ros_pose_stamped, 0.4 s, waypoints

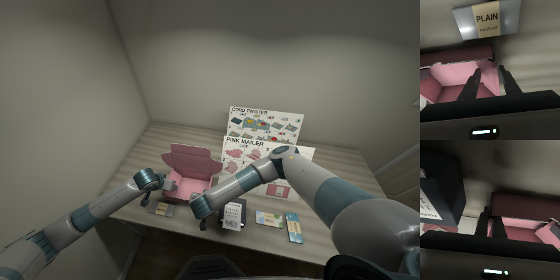R 458 -29 24, 48 -13 -87, 27 96 0, 9. L 521 168 44, 34 -15 -93, 29 96 -5, 50. Base. Camera 135 -7 806, 68 -6 -73, -9 -100 0
right_pose: {position: {x: 0.4577, y: -0.0286, z: 0.0240}, orientation: {x: 0.133, y: 0.957, z: -0.034, w: 0.256}}
right_gripper: {position: 0.0090}
left_pose: {position: {x: 0.5210, y: 0.1682, z: 0.0444}, orientation: {x: 0.141, y: 0.972, z: -0.049, w: 0.181}}
left_gripper: {position: 0.0502}
base: {forward: 0.0000, left: 0.0000, turn_left: 0.000}

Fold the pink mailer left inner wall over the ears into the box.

right_pose: {position: {x: 0.4574, y: -0.0284, z: 0.0239}, orientation: {x: 0.135, y: 0.957, z: -0.035, w: 0.255}}
right_gripper: {position: 0.0067}
left_pose: {position: {x: 0.5187, y: 0.1830, z: 0.0373}, orientation: {x: 0.136, y: 0.956, z: -0.038, w: 0.256}}
left_gripper: {position: 0.0499}
base: {forward: 0.0000, left: -0.0001, turn_left: 0.000}
